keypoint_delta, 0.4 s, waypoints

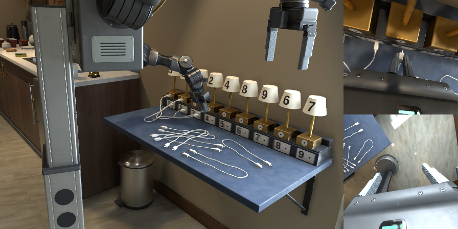R 281 112 752, 0 100 0, 35 0 -94, 110. L 193 512 1569, 35 89 29, 65 0 -76, 12. Base. Camera 604, 1 33 94, 100 -3 0

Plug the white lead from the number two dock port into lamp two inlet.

L506498516493501509508501490 B500500500
